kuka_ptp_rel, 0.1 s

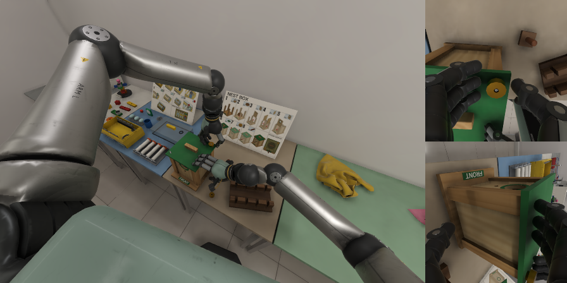R joints 38 21 -63 107 -44 -27 53, 439 177 151, 17 80 -58, 12 56 82, 102, tips 0 -64 145, 23 56 148, 0 56 148, -23 56 148. L joints 112 28 -125 95 -65 17 -128, 563 186 203, 0 1 -100, -22 -97 0, 39, tips 0 29 145, 23 -27 146, 0 -28 147, -23 -27 147. Torso joints 803. Base. Head 20 48. Camera 129 28 728, 62 22 -75, 34 -94 0

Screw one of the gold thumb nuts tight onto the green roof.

R: PTP_REL {A1 -0.49, A2 2.09, A3 0.93, A4 2.64, A5 -0.43, A6 0.37, A7 0.80}
R: GRIP(96.3)
R: SET_index({index_x 0.0, index_y 1.6, index_z -0.3})
R: SET_middle({middle_x 0.0, middle_y 1.4, middle_z -0.8})
R: SET_ring({ring_x 0.0, ring_y 1.6, ring_z -1.1})
L: PTP_REL {A1 0.42, A2 0.17, A3 0.10, A4 0.29, A5 -0.25, A6 0.22, A7 0.05}
L: GRIP(37.8)
